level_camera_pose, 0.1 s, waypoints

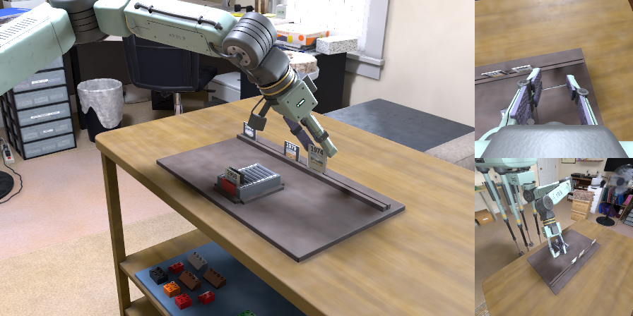R 155 366 865, 55 81 21, 42 -4 -91, 45. Camera 491, 0 42 91, 100 0 0
R539591466555581521542496409045

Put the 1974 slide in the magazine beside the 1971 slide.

R515592471553582523541499409043
